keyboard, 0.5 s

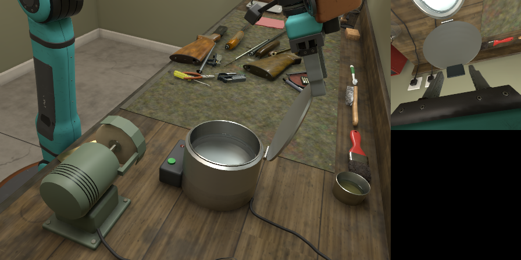R 231 232 492, 43 89 -16, 35 0 94, 60. Camera 540, 5 58 81, 100 -9 0

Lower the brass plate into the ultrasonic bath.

> a37 r6 w14
